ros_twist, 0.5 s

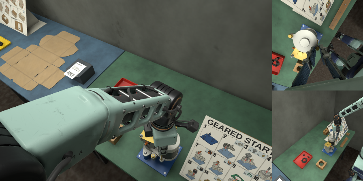R 380 -31 1072, -1 0 -100, -73 -69 1, 16. Base. Camera 163 -159 1719, 45 42 -79, 58 -81 -10

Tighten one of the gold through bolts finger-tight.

twist: {linear: {x: 0.000, y: 0.001, z: 0.000}, angular: {x: 0.02, y: -0.01, z: 2.25}}
gripper: {position: 0.016}
cmd_vel: {linear: {x: 0.000, y: 0.000}, angular: {z: 0.000}}
